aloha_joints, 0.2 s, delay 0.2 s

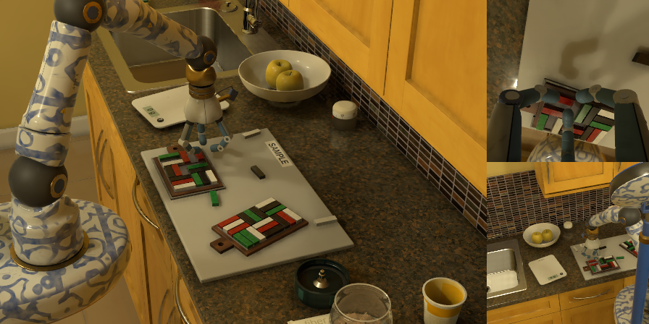R joints -41 23 -19 106 9 51 117, 453 192 42, 0 0 -100, -14 -99 0, 28, tips 0 -22 132, 19 11 132, -19 11 132. Torso joints 525. Base. Camera 12 -1372 1056, 27 79 -54, 94 -33 -1
[-0.722, 0.409, -0.327, 1.858, 0.159, 0.897, 2.036, 0.19, 0.000, -0.022, 0.132, 0.019, 0.011, 0.132, -0.019, 0.011, 0.132, 0.525, 0.000, 0.000, 0.000]

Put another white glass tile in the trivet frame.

[-0.608, 0.455, -0.416, 1.798, 0.211, 0.939, 2.121, 0.19, 0.000, -0.021, 0.132, 0.019, 0.010, 0.132, -0.018, 0.011, 0.133, 0.525, 0.000, 0.000, 0.000]
